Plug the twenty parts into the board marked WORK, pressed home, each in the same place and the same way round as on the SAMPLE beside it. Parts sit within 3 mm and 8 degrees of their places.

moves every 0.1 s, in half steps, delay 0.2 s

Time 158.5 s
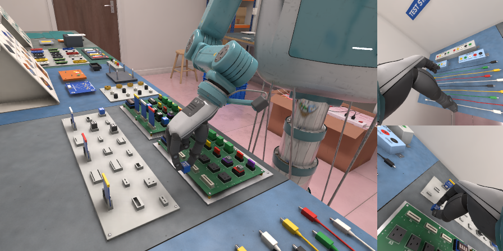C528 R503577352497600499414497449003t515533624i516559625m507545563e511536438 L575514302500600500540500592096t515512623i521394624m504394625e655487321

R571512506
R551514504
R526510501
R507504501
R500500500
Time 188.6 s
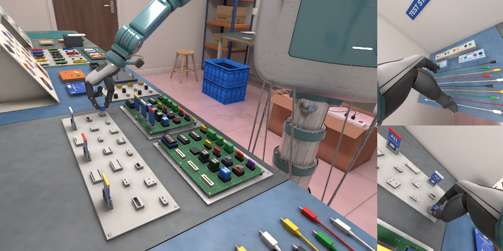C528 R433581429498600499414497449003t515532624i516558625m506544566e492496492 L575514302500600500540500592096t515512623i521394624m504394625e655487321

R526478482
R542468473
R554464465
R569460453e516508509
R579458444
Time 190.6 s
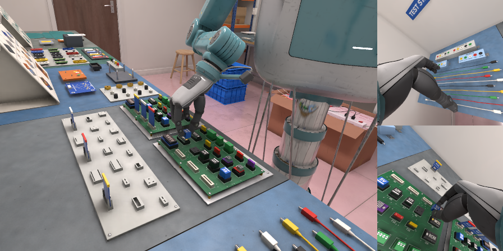C528 R502575380499600500413499450004t515532624i516558625m506545563e512531466 L575514302500600500540500592096t515512623i521394624m504394625e655487321

R505506497
hold
hold
hold
hold
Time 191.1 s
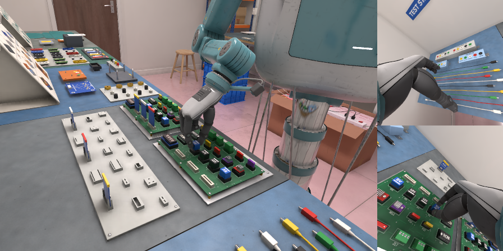C528 R507580377499600499413499450003t516533624i516559626m506545563e516534463 L575514302500600500540500592096t515512623i521394624m504394625e655487321

R502500501497494503500
R500502503496490505500
R500504503
R500504500
R500504500
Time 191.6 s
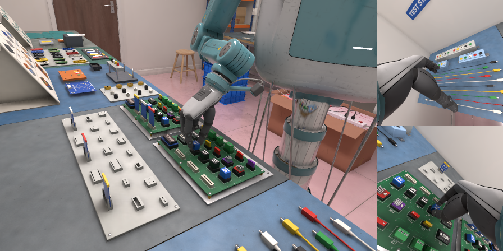C528 R507580378498600498416497446003t516533624i516559626m506545563e515533464 L575514302500600500540500592096t515512623i521394624m504394625e655487321

R500506500
hold
R500502500
hold
hold
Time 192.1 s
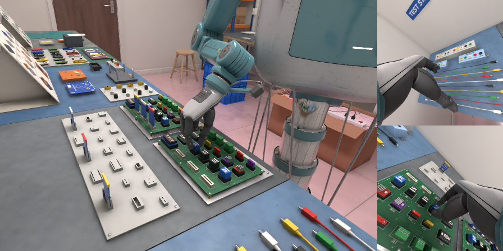C528 R507581378498600498416497446003t516533624i516558626m506545563e515533465 L575514302500600500540500592096t515512623i521394624m504394625e655487321

Rt502518493i504480491m500500501
R500502500t503528488i506470485
R500506500t503530486i506469483
R500510500t503531486i505469483
R502514501i506469484
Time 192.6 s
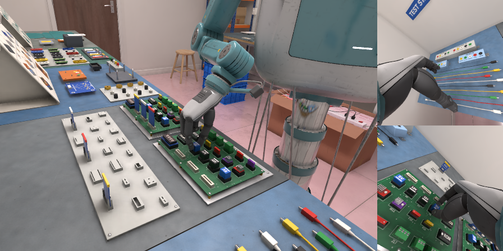C528 R507581378498600498416497446003t516534624i517557626m506545563e515533465 L575514302500600500540500592096t515512623i521394624m504394625e655487321

R502518504m500500499
R502522504
R503526505
R503528505
R502532507
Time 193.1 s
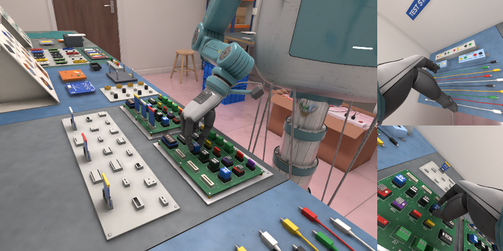C528 R507582377497600496416496446002t515534624i516557626m507545563e516533465 L576513302500600500540500592096t515512623i521394624m504394625e655487321

R502532507
hold
R500524506
R502518504e494500498
R500512503
R499506502
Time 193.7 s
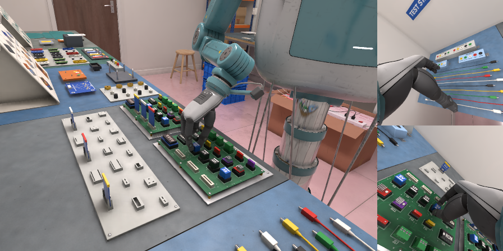C528 R507582378497600496416495446002t515534623i516558626m507545563e516533465 L576514302500600500540500592096t515512623i521394624m504394625e655487321

R499504502
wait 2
Rt501516495i503483494
R499504502t499500500i500499500
R499502502t500499500i500501500
Rt500499500i500501500
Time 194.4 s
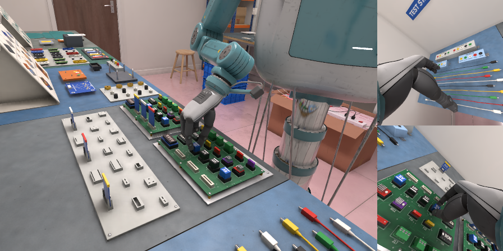C528 R507581378497600497416496446003t515534624i516558626m507545562e515533465 L575513302500600500540500592096t515512623i521394624m504394625e655487321

R499502502t500499499i500502499
R500496500t500498499i500502499
R500480500t500494500i499507499m500499504
R497464500t500495501
R480458499t500498501i499504500m500499508
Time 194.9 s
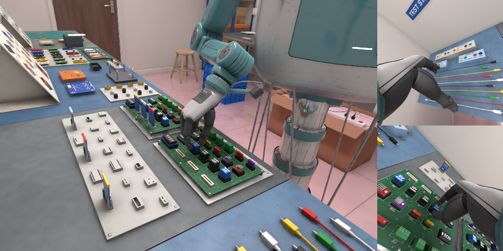C528 R507581378498600498416497446007t515531623i516561625m507545563e515533465 L575514302500600500540500592096t515512623i521394624m504394625e655487321

R460460495500502503500m500500505
R434464491499504504500
R414468490497504503500t500501500i500499500m500500502
R401474489497504503500m500500502e446474493
R396480490499506504500
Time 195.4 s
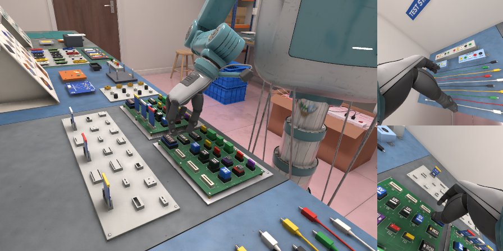C528 R496570376496600497415495448013t515527624i515566625m507544570e510531464 L575514302500600500540500592096t515512623i521394624m504394625e655487321

R394484488499506504500m500500502
R397488488497504503500m499500502
R397492488497504503500m499500502
R397496488499506504500m500500502
R401502489499506504500e469482481
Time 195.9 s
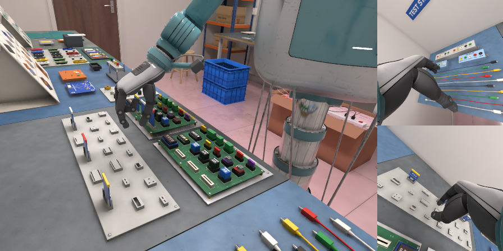C528 R469566373493600496413492452012t515528624i515566625m506543573e497525461 L575514302500600500540500592096t515512623i521394624m504394625e655487321

R407508489496504505500e472482481
R426512492497504503500
R446516496
R473522498
R493526499499500502500
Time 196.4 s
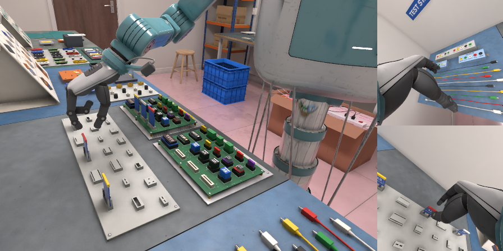C528 R445567371490599495411489456012t515528624i515566625m507543574e490521456 L575513302500600500540500592096t515512623i521394624m504394625e655487321

R500528500
R502526501
R500516500
hold
hold
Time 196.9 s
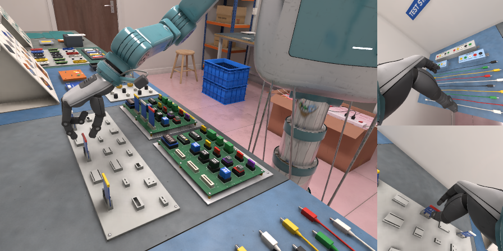C528 R443574371490599494411488456012t515528624i515566625m507543574e491522454 L575514302500600500540500592096t515512623i521394624m504394625e655487321

hold
Rt500505500i501496500
hold
Ri500496500
Rt500504500i500496500
Rt500504500i500496500
Rt500504500i501496500
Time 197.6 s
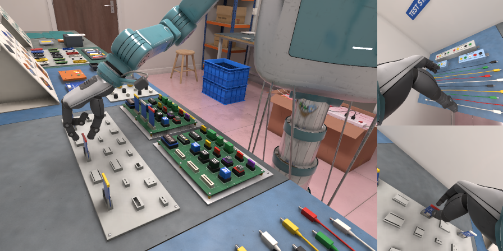C528 R443574370490599494411488456006t515532624i516562625m507543574e491522454 L575514302500600500540500592096t515512623i521394624m504394625e655487321

Rt500504500i501495500
Rt499504500i500496500
Rt499504500i500495500
Rt500504500i500495500
Rt500501499i500498499
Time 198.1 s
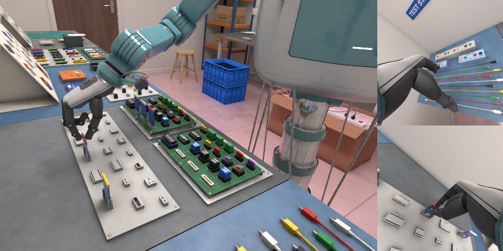C528 R443574370490599494411488456000t515538624i516556626m507543574e491522454 L575514302500600500540500592096t515512623i521394624m504394625e655487321

Rt501506498i501494498m500500499
Rt501510496i502491496m500500497
Rt502512496i502490496
R500498500t501512496i502489496m500500497
R500492500m500500497
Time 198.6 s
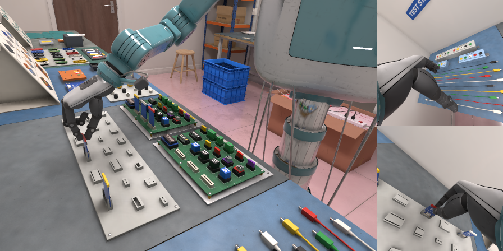C528 R442574370490599494411488456000t515539624i516554625m507543573e491522454 L575514302500600500540500592096t515512623i521394624m504394625e655487321

R500484500m500500497
R500476500m500500497
R500472500
R500470500t502511496m500500497
R500478500
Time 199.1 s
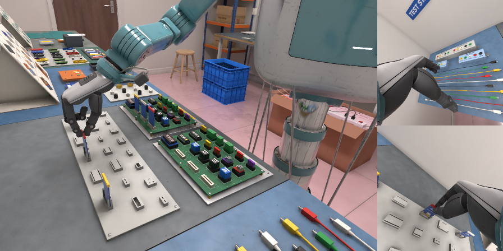C528 R443571370490599494411488456000t515540624i517554626m507543569e491522455 L575514302500600500540500592096t515512623i521394624m504394625e655487321

R500490500
Rm500500497
hold
hold
R518498494m500501499
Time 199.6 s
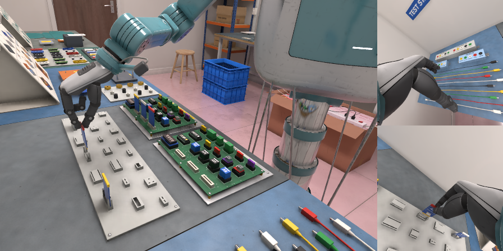C528 R443566370490599494411488456000t515540624i517554626m507543565e489520455 L575514302500600500540500592096t515512623i521394624m504394625e655487321

R540496487
R565496482
R582496478
R593496474e528526482
R596494471499500502500e531528476
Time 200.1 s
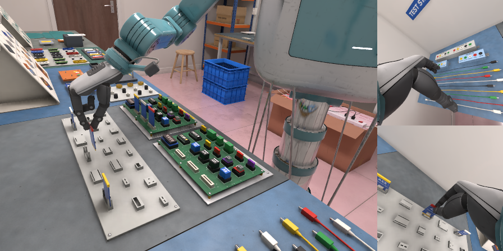C528 R450566368489599494411488456000t515540624i517554626m507544563e492523454 L575514302500600500540500592096t515512623i521394624m504394625e655487321

R598494471e537530472
R598496471e543530468
R598498471500502500500e545528465
R598502471e548528462
R598504471e551526462
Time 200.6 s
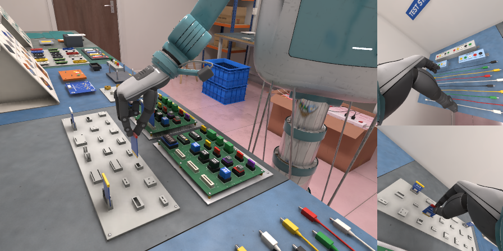C528 R476564361488599493411487456000t515540624i517554626m507545563e501531448 L575513302500600500540500592096t515512623i521394624m504394625e655487321

R597508472500500500500e552522463
R593510474
R587514475
R571516479
R550516485
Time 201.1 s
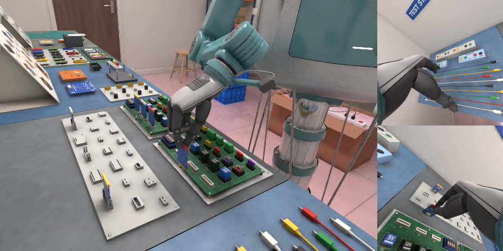C528 R502566353488599493411486457000t515540624i517554626m507545563e515537438 L575513302500600500540500592096t515512623i521394624m504394625e655487321

R526510494
hold
hold
hold
R500502500499500502500
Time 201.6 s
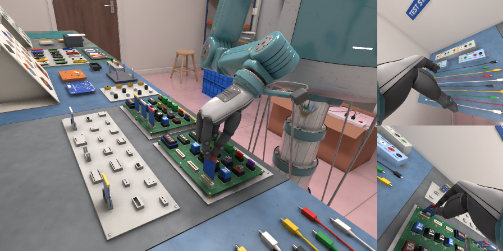C528 R513569350488599493411486457000t515540624i517554626m507545563e523539434 L575514302500600500540500592096t515512623i521394624m504394625e655487321

R500504500
R500504500
R500504500
R500506500
R500506500
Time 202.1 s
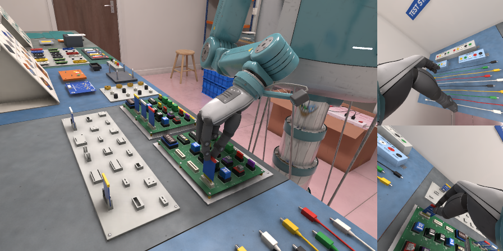C528 R513569350487599493411486457000t515540624i517554626m507545563e523539434 L575514302500600500540500592096t515512623i521394624m504394625e655487321

R500504500
hold
Ri502488495
hold
Rt503513496i502485494
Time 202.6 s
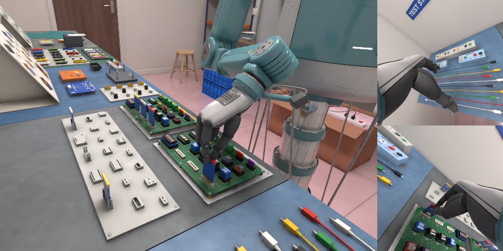C528 R513570350487599493411486457000t515540624i517554626m507545563e523539435 L575514302500600500540500592096t515512623i521394624m504394625e655487321

Rt504522491i504478489
R500502500t505526488i505474486
R500506500t504527487
R500508500i505474486
R502510501
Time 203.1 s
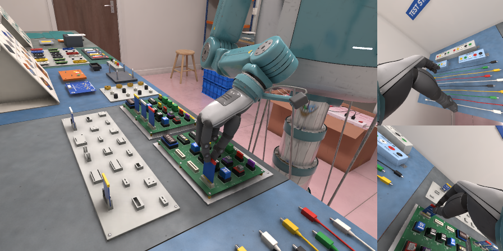C528 R513571350487599493411486457000t516540624i516553625m507545563e523539435 L575514302500600500540500592096t515512623i521394624m504394625e655487321

R502512501
R503516503
R503518503
hold
hold
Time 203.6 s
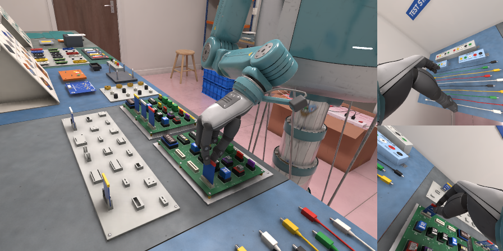C528 R514572350487599492411485457000t515542623i517554625m507545563e523539435 L575513302500600500540500592096t515512623i521394624m504394625e655487321

R500512503t505524489
R499508502
R500504500
R498500499
R498500499
hold
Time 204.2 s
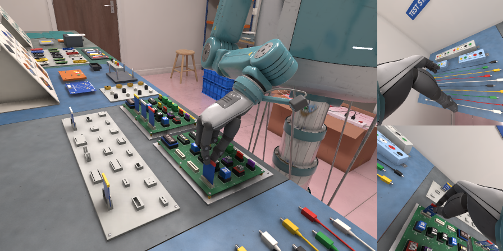C528 R514572350487599493411485457000t515542624i517554625m507545563e523539435 L575514302500600500540500592096t515512623i521394624m504394625e655487321

hold
R500500500t502513495i502485494
R500498500t499500500i500499500
R500488500t500499500i500501500e493498496
R496476502t500499500i500501500e488498495
R484468510t500499499i500502499
R465468520t500495500i499505500m500500502
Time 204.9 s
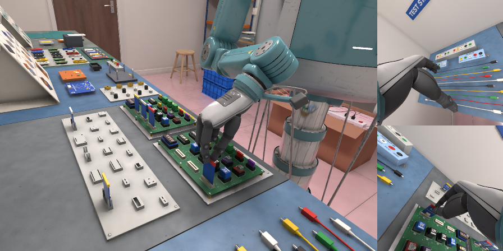C528 R513570350487599493411486457000t515539624i517555626m507545563e523539434 L575514301500600500540500592096t515512623i521394624m504394625e655487321

R442472534t500493500i499506500
R425476544m500499507
R416480549m500499504e442478556
R411484552t500498500i500502500m500498505
R409488554501500498500m500499504
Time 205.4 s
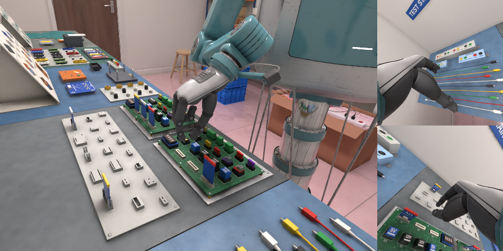C528 R500562358488599493411486457004t515534624i516561625m507544567e515537441 L575513302500600500540500592096t515512623i521394624m504394625e655487321

R412492554
R411496552
R411498552m499501502e455456562
R411502552
R409504554
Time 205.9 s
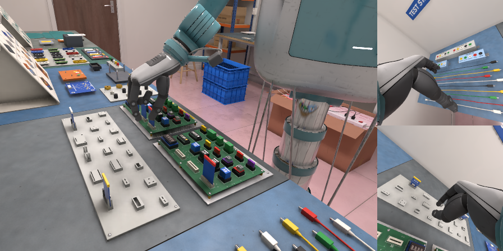C528 R476560372489599493411487457005t515532624i516562625m507542572e501529457 L575514302500600500540500592096t515512623i521394624m504394625e655487321

R409504554
R412506554m500500501
R412508554e476454540
R411510552503500500500
R411512552
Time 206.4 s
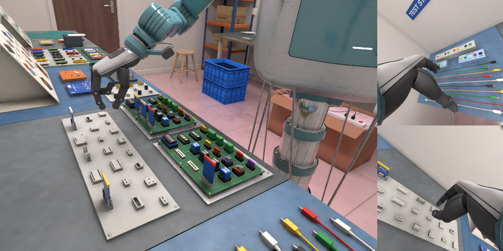C528 R452561387489599493411487457005t515532624i516562625m506543574e493517472 L575514302500600500540500592096t515512623i521394624m504394625e655487321

R411514552500500500500
R413518552
R419520549500500500500
R435522539e484478500
R455522528
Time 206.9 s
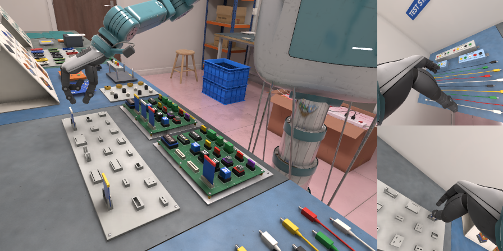C528 R428565401489599494411488456005t515532624i516562625m506543574e488507478 L575513302500600500540500592096t515512623i521394624m504394625e655487321

R477526515
R493528505
R500528500
R501524498
R501514498
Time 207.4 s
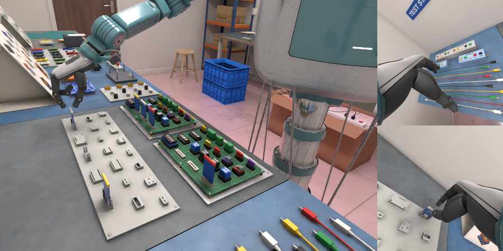C528 R420572406490599494411488456005t515532624i516562625m506543574e486505477 L575514302500600500540500592096t515512623i521394624m504394625e655487321

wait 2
Rt500501500i500498500
Rt500503500i500496500
hold
Rt500503500i500496500
Rt500503500i500496500
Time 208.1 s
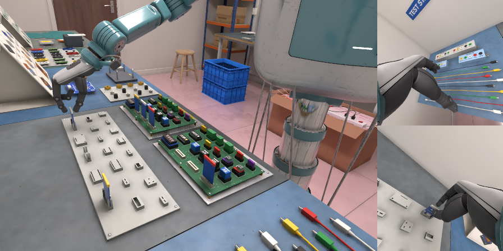C528 R420574405489599494411488456003t515534624i516560625m506543574e487507476 L575514302500600500540500592096t515512623i521394624m504394625e655487321

Ri500496500
Rt500503500i501495500
Rt500503501i501495500
hold
Rt500502499i500497498
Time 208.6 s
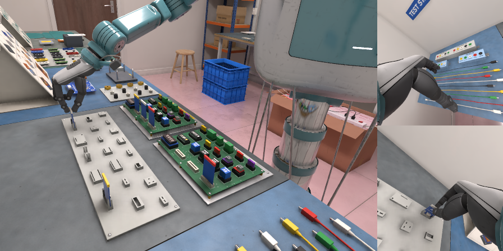C528 R420574405489599494411488456000t515537624i516555626m506543574e487507476 L575514302500600500540500592096t515512623i521394624m504394625e655487321

Rt501506497i501493497m500500498
Rt501511495i502489495m500500497
Ri502490496
R500496500i502489496m500500497
R500488500m500500497
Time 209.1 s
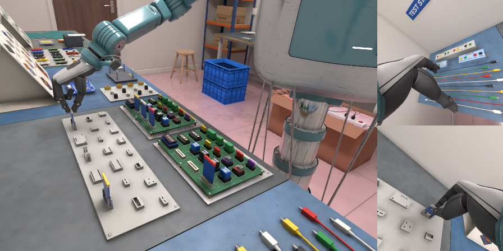C528 R420574405489599494411488456000t515539624i517553625m506543572e487507476 L575514302500600500540500592096t515512623i521394624m504394625e655487321

R500478500m500500497
R499472502m500500497
R499470502
R500472500i501490496m500500497
R501484498
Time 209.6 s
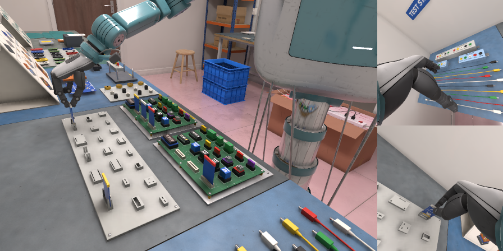C528 R420569406489599494411488456000t515539624i517552625m506543568e486505477 L575514302500600500540500592096t515512623i521394624m504394625e655487321

R498494499m500500497
hold
hold
R518498492t502510497m500501498
R537496481
R560496470e515516505
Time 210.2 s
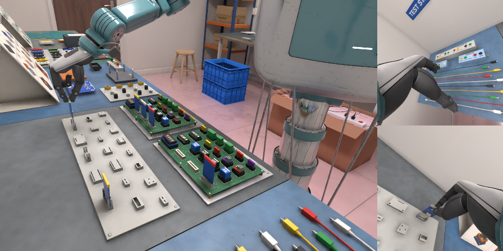C528 R420566405489599494411488456000t515539624i517552625m506543564e485503478 L575514302500600500540500592096t515512623i521394624m504394625e655487321

R576496460
R586494455
R590494453
R593494453
R593492453
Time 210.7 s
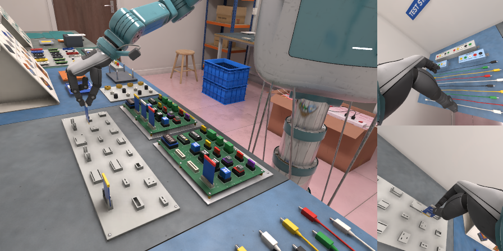C528 R436565397489599494411488456000t515538624i517552625m506545563e490509478 L575514302500600500540500592096t515512623i521394624m504394625e655487321

R591494452e519536472
R591496452e520538464
R591496452e525542461
R590498453e530546455
R590502453500500500500e536546452
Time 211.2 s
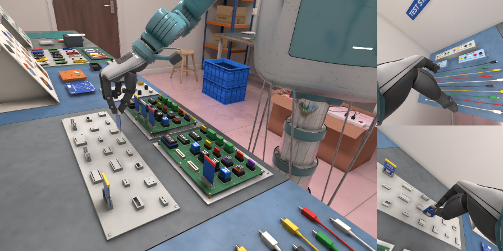C528 R461563384489599494411487456000t515538624i517552625m506545563e496519472 L575513302500600500540500592096t515512623i521394624m504394625e655487321

R593504453e540544447
R593506453
R590510453
R587514453
R582518457
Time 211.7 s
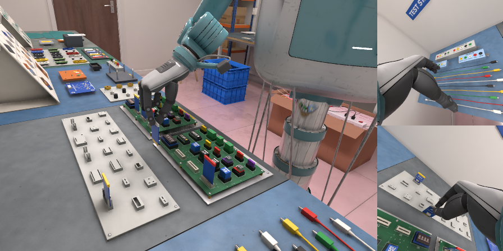C528 R486564372489599494411487457000t515538624i517552625m506545563e506531458 L575514302500600500540500592096t515512623i521394624m504394625e655487321

R565520466
R548520478498500499500e525510477
R526512488
hold
hold
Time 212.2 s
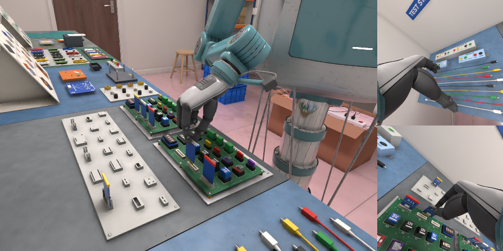C528 R505568362489599494411487457000t515538624i517552625m506545563e518538447 L575514302500600500540500592096t515512623i521394624m504394625e655487321

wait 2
R498502499500498500500
hold
R499504502
R499504502
R500506500
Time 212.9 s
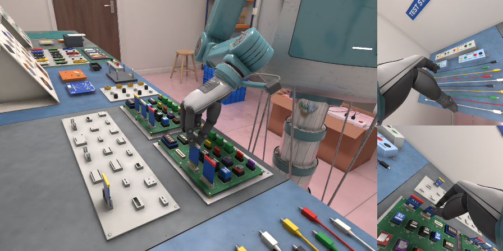C528 R506569361489599493411487456000t515538624i517552625m506545563e518538446 L575514302500600500540500592096t515512623i521394624m504394625e655487321

R500506500
hold
hold
hold
Rt503518493i503484493m500500501
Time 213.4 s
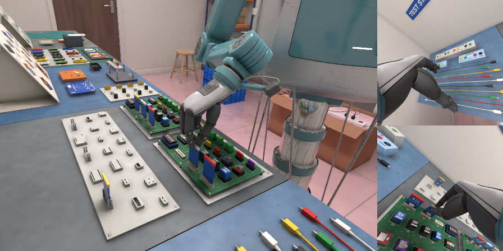C528 R506570361489599493411487456000t515538624i517552625m506545563e518538447 L575514302500600500540500592096t515512623i521394624m504394625e655487321

R500502500t504526488i505476488
R500506500i505475487
R500508500t504526488m500501499
R502510501
R503512503
R503516503
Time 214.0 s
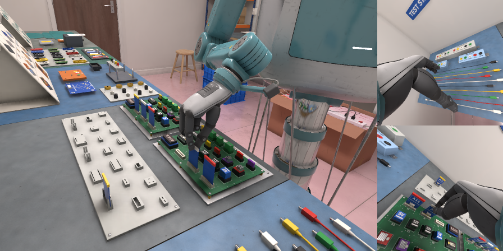C528 R505571361489599493411487456000t515540623i517552625m506545563e518538447 L575514302500600500540500592096t515512623i521394624m504394625e655487321

R502518501
R502516501
hold
R500512503
R499506502
R498502499
